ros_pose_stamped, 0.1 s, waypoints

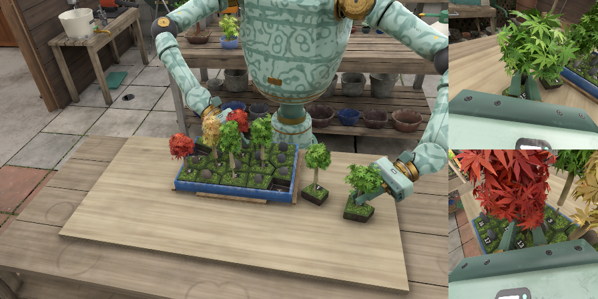R 484 70 119, 16 87 -47, 99 -14 7, 30. L 493 440 93, 75 -57 -34, -59 -80 3, 10. Base. Camera 1193 585 794, -61 -50 -62, -58 81 -9
right_pose: {position: {x: 0.4839, y: 0.0696, z: 0.1188}, orientation: {x: -0.636, y: -0.576, z: -0.407, w: 0.314}}
right_gripper: {position: 0.0296}
left_pose: {position: {x: 0.4931, y: 0.4398, z: 0.0930}, orientation: {x: 0.780, y: -0.247, z: 0.542, w: 0.192}}
left_gripper: {position: 0.0104}
base: {forward: 0.0000, left: 0.0000, turn_left: 0.000}

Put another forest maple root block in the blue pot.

right_pose: {position: {x: 0.4811, y: 0.0483, z: 0.1291}, orientation: {x: -0.636, y: -0.576, z: -0.407, w: 0.314}}
left_pose: {position: {x: 0.4959, y: 0.4392, z: 0.1117}, orientation: {x: 0.782, y: -0.246, z: 0.539, w: 0.194}}
left_gripper: {position: 0.0090}
